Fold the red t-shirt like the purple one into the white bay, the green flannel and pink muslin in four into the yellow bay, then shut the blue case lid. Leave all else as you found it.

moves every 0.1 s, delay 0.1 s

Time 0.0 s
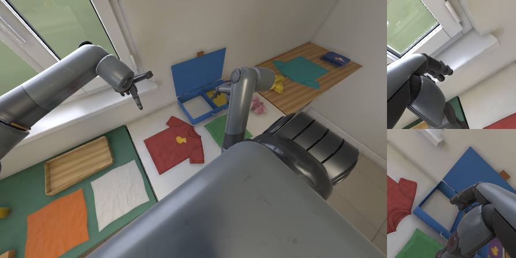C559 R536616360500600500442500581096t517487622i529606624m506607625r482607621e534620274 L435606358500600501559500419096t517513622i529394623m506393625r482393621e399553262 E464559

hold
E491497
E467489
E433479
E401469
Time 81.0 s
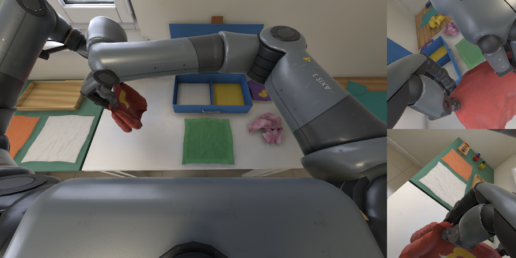C563 R429588321500600500400500498003t516534624i524553626m506553626r487549622e543543319 L428588351500600500400500498002t516463624i524442624m506446626r487452621e381565273 E500563

R507499504 L506499504501500500500
R514498509501500500500 L514498510
R522498515 L522498515502500500500
R528498519501500500500 L528498519503500500500
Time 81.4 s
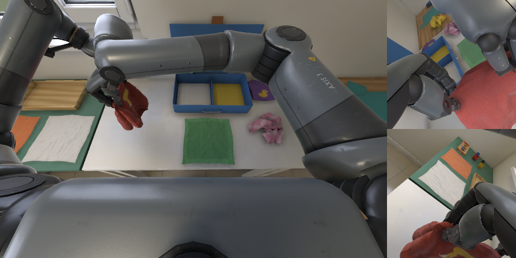C563 R433588324500600501400500498003t516534624i524553626m506553626r487549622e546543319 L432588354500600501400500498002t516463624i524442624m506446626r487452621e382566275 E500563

R530498521502500500500 L530498521504500500500
R530498520502500500500 L530497520504500500500
R529498519502500500500 L530498519503500500500
R529498520502500500500 L530499519503500500500
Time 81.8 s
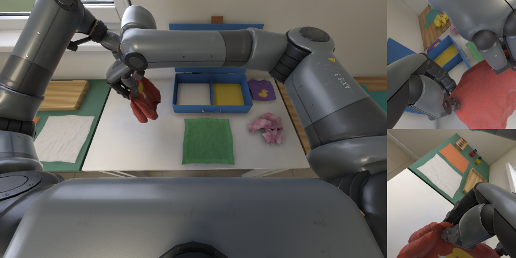C563 R446587333500600504400500498003t516534624i524553626m506553626r487549622e557544320 L445587363500600506400500498002t516463624i524442624m506446626r487452621e388567284 E500563

R530498520502500500500 L529499520504500500500
R530499519502500499500 L530499520504500500500
R530499519502500499500 L530499519504500500500
R530500519 L530499519504500500500
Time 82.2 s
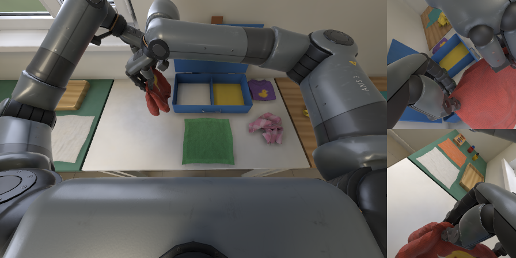C563 R459586342500600507400500498003t516534624i524553626m506553626r487549622e568545318 L458586372500599511400500499002t516463624i524442624m506446626r487452621e396568294 E500563

R531500520502500500500 L531500520504500500500
R532500520502500499500e521496494 L531501520503500499500
R533500521502500499500 L532501521503500499500
R533500522502500499500 L533500522504500499500
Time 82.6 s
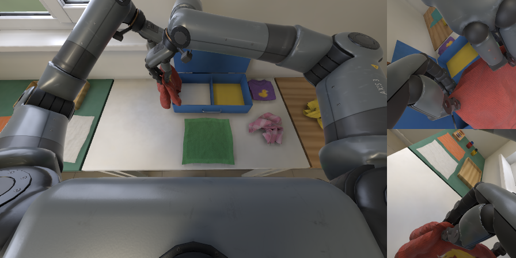C563 R473586351500599510400501498003t516534624i524553626m506553626r487549622e578545316 L472586381500599515400501499002t516463624i524442624m506446626r487452621e405568302 E500563

R534501523502500499500 L535500523504500499500
R535502523502500499500 L535502522503500499500
R534502521502500499500 L533503521503500499500
R532502519502500499500 L531502520504500499500
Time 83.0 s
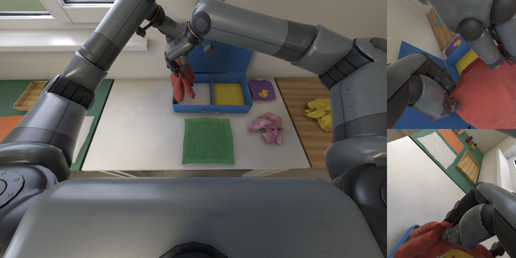C563 R488587361501599513400502498003t516534624i524553626m506553626r487549622e586545313 L487587391502598519400502499002t516463624i524442624m506446626r487452621e418566310 E500563

R529502517502500499500 L529502517504500500500
R526503514502501499500e512498493 L526503514504500499500
R523504510502501498500e510498494 L522504510503500499500
R519505507e508499495 L519505507503500499500
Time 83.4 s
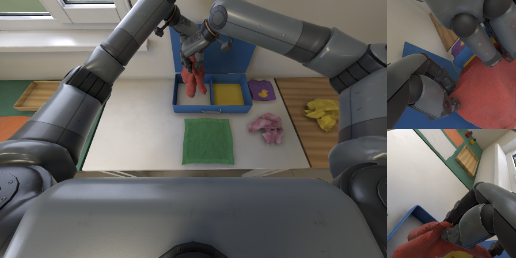C563 R500589369503599516400503499003t516534624i524553626m506553626r487549622e592547309 L499589398503597524400503499002t516463624i524442624m506446626r487452621e430564315 E500563

R516510505501500499500 L516510505503500499500
R514514504501500499500 L514514505
R512517503 L511517503501500499500
R509517502500500499500m500488494 L509517502
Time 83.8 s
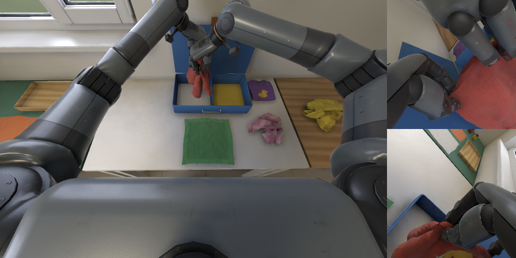C563 R507594371504598518400505499003t516534624i524553626m506553626r487549622e596548307 L507594401504596527400504499002t516463624i524442624m506446626r487452621e436564316 E500563

R506516500 L506518501501500499500
R504515499 L505516500
R503515499i498479491 L503515499
R503515500 L502514500
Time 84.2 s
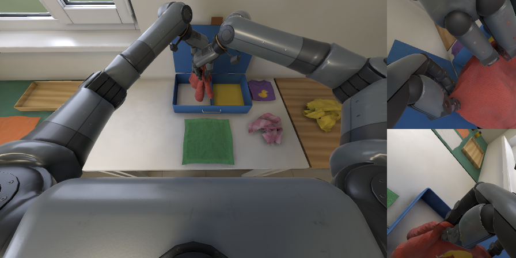C563 R510602371505598517400505499003t516534624i524553626m506553626r487549622e597551306 L510602401505596528400506500002t516463624i524442624m506446626r487452621e439567315 E500563

R502512500 L501512500
R501508499t505536484 L501509500
R500504499
hold
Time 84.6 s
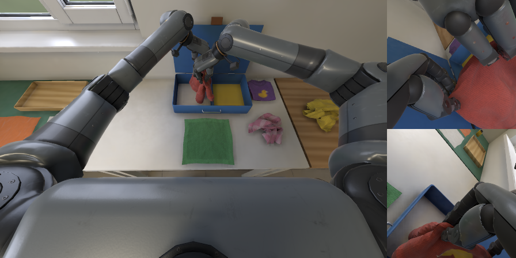C563 R511607371505598517400505499002t516534625i524553626m506553626r487549622e597553305 L510607401505596528400506500002t516463624i524442624m506446626r487452621e440569314 E500563

Rm500487494
hold
hold
Ri498479490
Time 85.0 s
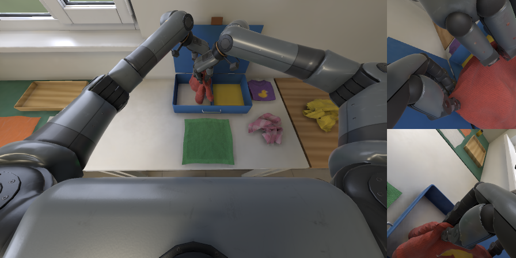C563 R511607371505598517400505499002t516534625i524553626m506553626r487549622e597553305 L510606401505596528400506500002t516463624i524442624m506446626r487452621e440569314 E500563

hold
hold
hold
hold
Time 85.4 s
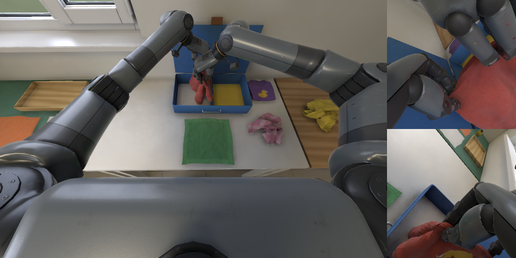C563 R511607371505598517400505499002t516534625i524552625m506553626r487549622e597553305 L510606401505596528400506500002t516463624i524442624m506446626r487452621e440569314 E500563

hold
hold
hold
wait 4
R500500500500501498500 L500501500500501498500
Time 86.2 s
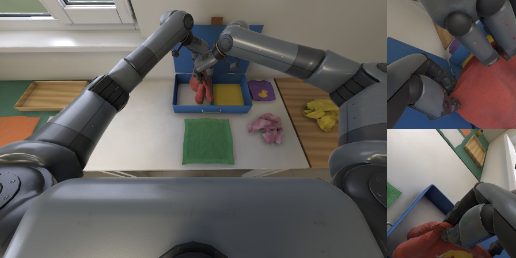C563 R511607371505598517400505499002t516534625i524552625m506553626r487549622e597553305 L510606401505596528400506500002t516463624i524442624m506446626r487452621e440569314 E500563

R500500500500501495500 L500501500500501496500
R500500499500501492500 L499501499500502493500
R500501499501501491500 L499501499501503490500
R499502499500502490500 L500502500501503489500
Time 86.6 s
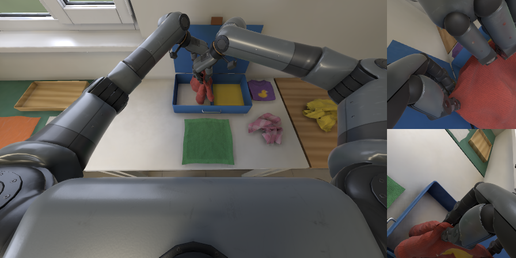C563 R511607371514598517401514501002t516534625i524552625m506553626r487549622e595552307 L510607401514595528401514502001t516462624i524442624m506446626r487452621e439571314 E500563

R499501499500502490500e491489507 L500502500500503490500
R501501500501502490500 L500502500500503490500e498505499
R501501500500502490500 L500502500500503489500
R500500499500502490500 L500501500500503489500
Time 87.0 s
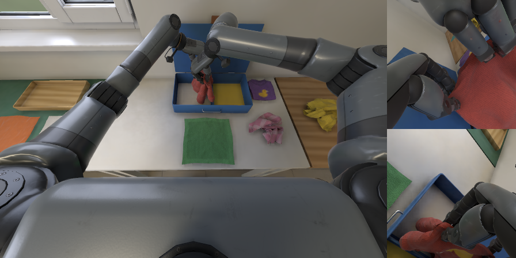C563 R512607371529594517404529503002t516534625i524552625m506553626r487549622e591547310 L511607401530591527405529507001t516462623i524442624m506446626r487452621e437574312 E500563

R500502498500502489500 L500503499500503490500
R500501500501501490500 L500502500500503490500
R500502499500501490500 L500502500500503490500
R500501499500502492500 L501502500501502491500
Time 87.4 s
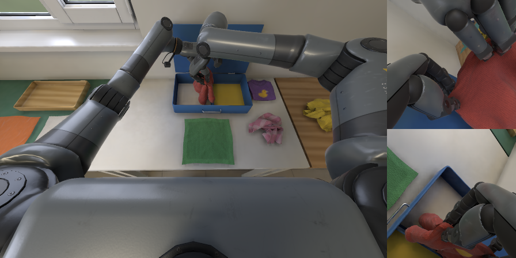C563 R513608371543589517410543506002t516533625i524552625m506552626r487549622e586545313 L512608401546585525411544511001t516462623i525442624m506446627r487452621e439575312 E500563

R501501500500501494500 L500501499500502494500
L500500499500501497500
R500499499501500499500 L501499500
hold
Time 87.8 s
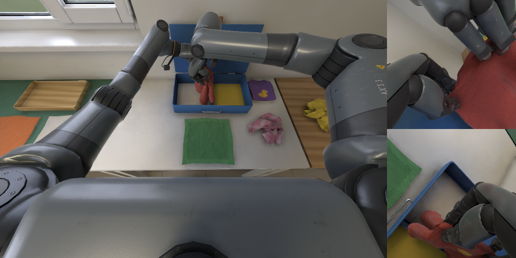C563 R513608371550585516413549507002t516533625i524552625m506552626r487549622e582544314 L512608401553581525415551513001t516461623i525442624m506446627r487452621e440576311 E500563

hold
hold
R500500500
hold
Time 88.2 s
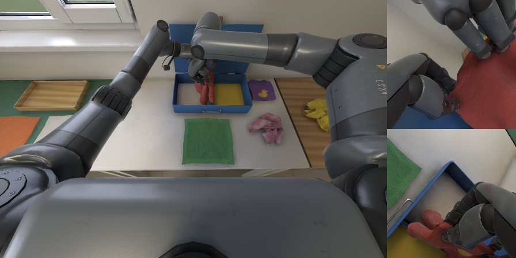C563 R513608371550585516413549507002t516533625i524552625m506552626r487549622e583544314 L512608401553581525415551513001t516461623i525442624m506446627r487452621e440576311 E500563

hold
hold
hold
hold
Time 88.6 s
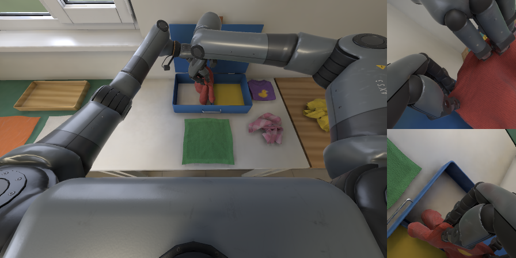C563 R513608371550585516413549507002t516533625i524552625m506552626r487549622e583544314 L512608401553581525415551513001t516461623i525442624m506446627r487452621e440576311 E500563

hold
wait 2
R501493499500500501500 L501494499501499500500
R502486498500500502500 L502487498502498500500
R505479497500500504500 L504480497504498501500
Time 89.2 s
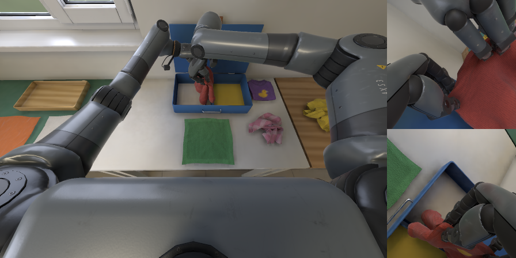C563 R513607371549586516413549507002t516533625i524552625m506552626r487549622e583544314 L512607401552581525415551513001t516461623i525442624m506446627r487452621e439576311 E500563

R507476496500499505500 L506476496505497501500
R510479497500499505500 L509478496505496500500
R511485497499499505500 L511486497505496500500
R513492498 L513493499
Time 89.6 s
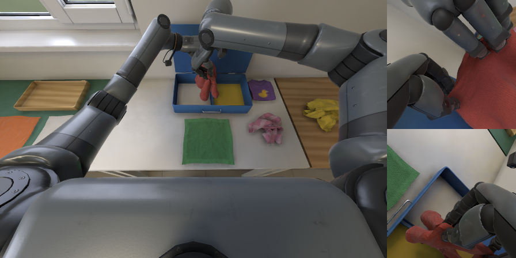C563 R516598370543589517410543506002t516533625i524552625m506552626r487549622e589541311 L515598400550580533414549512001t516461623i525442624m506446627r487452621e435579309 E500563

R516497499 L516498499501499500500
R521500499 L522500499
R526500499 L526500499501500500500
R529500499 L529500499e515494505
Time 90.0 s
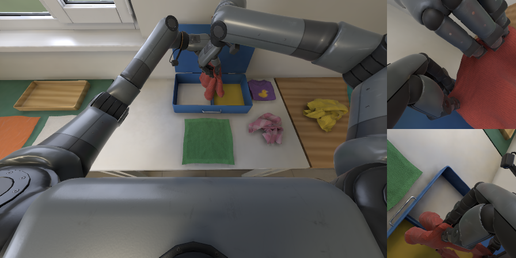C563 R523596369541590517409540505002t516533625i524552625m506552626r487549622e595540308 L522596399549579536413549511001t516461623i525442624m506446627r487452621e437580309 E500563

R530500499 L529500500
R529500499 L528500500
R526500499 L527501499
R522501499 L522500500
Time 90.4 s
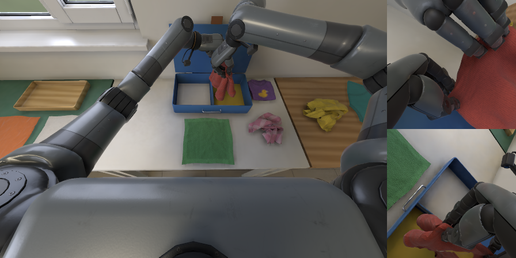C563 R536596369541590517409540505002t516533625i524552625m506552626r487549622e602540302 L535596399549579537413549512001t516461623i525442624m506446627r487452621e445577311 E500563

R517501500 L517501500
R510503500 L511503500
R506507500e503499497 L505508500
R503516500e502502498 L502515500
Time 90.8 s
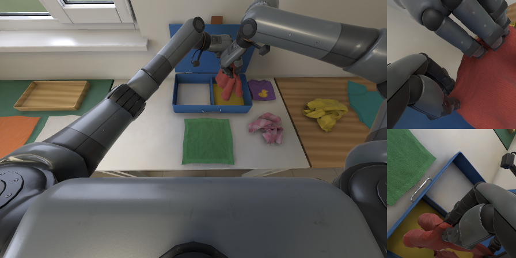C563 R543597369541590517409540505002t516533625i524552625m506552626r487549622e606540298 L543597399549579537413549512001t516461623i525442624m506446627r487452621e451575312 E500563

R501523500 L501523500
R500525499 L501526500
R500523500 L499524500
R496519500 L494518500
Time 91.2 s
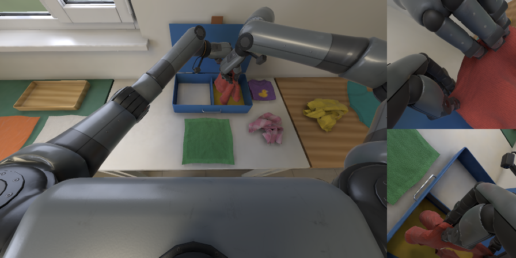C563 R544605369541590516409541505002t516533625i524552625m506552626r487549622e606542298 L544605399549579537413549512001t516461623i525442624m506446627r487452621e454577311 E500563

R489513499 L490513500
R482511499 L483512500
R478511500 L477511500
R475510501 L475510501
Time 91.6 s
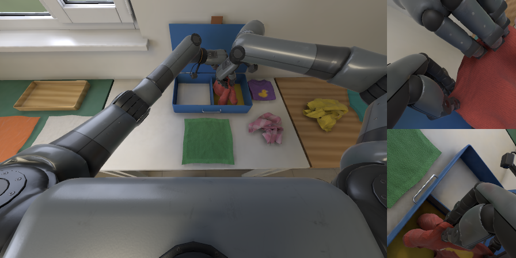C563 R540612369541590516409541505002t516533625i524552625m506552626r487549622e604546301 L539613399549579537413549512001t516461623i525442624m506446627r487452621e452580309 E500563

R475509501 L475510501
R477509500 L477509501
R479509500e488504508 L479508501
R480508501e486503509 L479509501
